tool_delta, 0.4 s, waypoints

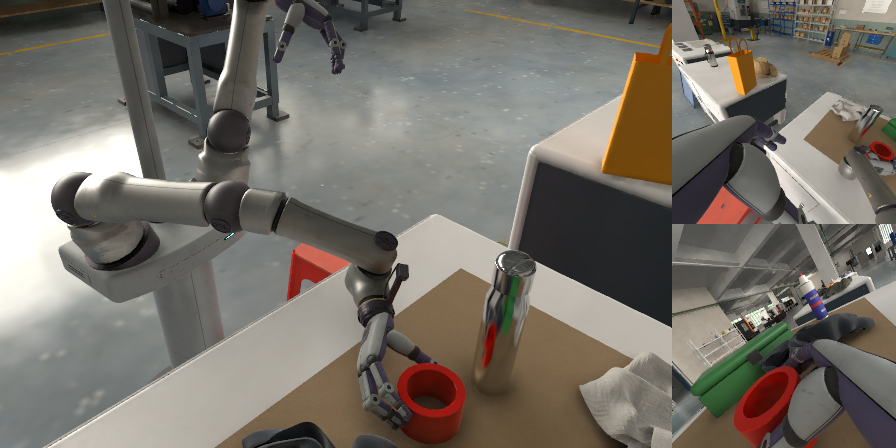R 130 690 552, 67 35 -65, -67 -9 -74, 98, tips 17 -10 136, 27 105 138, 6 104 138, -16 102 134. L -55 326 1079, -5 82 -57, -96 -20 -21, 106, tips 17 12 136, 28 -115 137, 5 -116 138, -18 -116 134. Camera 738, 0 56 83, 100 0 0

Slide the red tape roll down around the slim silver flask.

R534503487503500499484t500518504i499486501m500493500r500495500 L500500500
